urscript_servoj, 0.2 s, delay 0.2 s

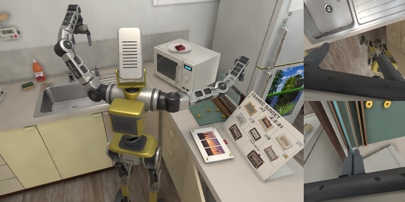R joints 90 59 -60 37 -100 97 129, 512 -575 219, 25 15 -95, -47 88 2, 2. L joints -5 144 13 61 139 -115 -8, 340 442 500, 0 0 -100, 0 -100 0, 110. Torso joints 478. Base. Camera -829 -325 1007, 77 19 -60, 23 -97 -1
servoj([1.5655, 1.0302, -1.0423, 0.6420, -1.7516, 1.7014, 2.2576]) # right
rq_move(251) # right
servoj([-0.0836, 2.5134, 0.2184, 1.0730, 2.4316, -2.0092, -0.1399]) # left
rq_move(0) # left
set_torso([0.478])
set_base([0.000, 0.000, 0.0000])

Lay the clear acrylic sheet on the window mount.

servoj([1.5787, 1.0275, -1.0434, 0.6375, -1.7573, 1.7108, 2.2575]) # right
rq_move(254) # right
servoj([-0.0828, 2.5129, 0.2182, 1.0735, 2.4315, -2.0093, -0.1399]) # left
set_base([0.000, 0.000, 0.0004])
